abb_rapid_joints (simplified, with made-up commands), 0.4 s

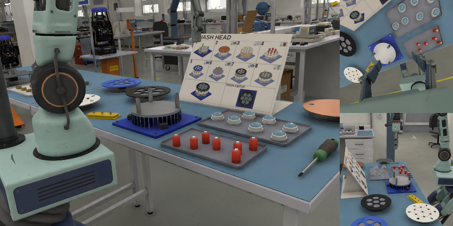R joints 11 5 20 92 3 84 9, 438 81 297, -2 9 -100, -1 -100 -9, 102. Torso joints 303. Base. Camera -160 -727 371, 52 80 -30, 82 -56 -6
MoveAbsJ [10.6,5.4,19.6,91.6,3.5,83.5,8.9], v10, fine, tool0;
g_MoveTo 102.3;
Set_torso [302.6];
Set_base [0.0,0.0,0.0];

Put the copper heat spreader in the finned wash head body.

MoveAbsJ [24.4,18.5,13.3,88.6,23.6,80.1,-12.0], v300, fine, tool0;
g_MoveTo 33.2;
